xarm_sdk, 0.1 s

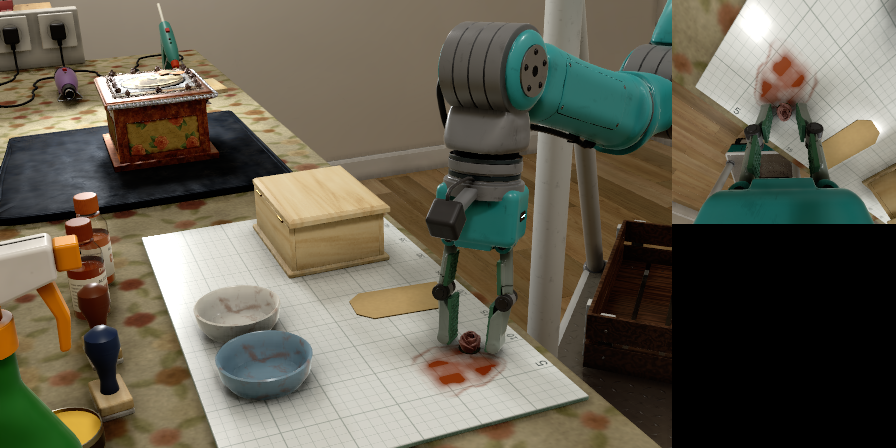R 970 -200 24, 17 0 -99, 0 -100 0, 31. Camera 1610 -18 401, -83 -41 -38, -43 90 -4
arm.set_servo_cartesian([970.0, -199.9, 24.2, 179.8, -9.9, 0.0])
arm.set_gripper_position(276)

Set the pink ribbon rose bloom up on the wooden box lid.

arm.set_servo_cartesian([969.3, -200.6, 24.8, 180.2, -10.2, -0.1])
arm.set_gripper_position(5)
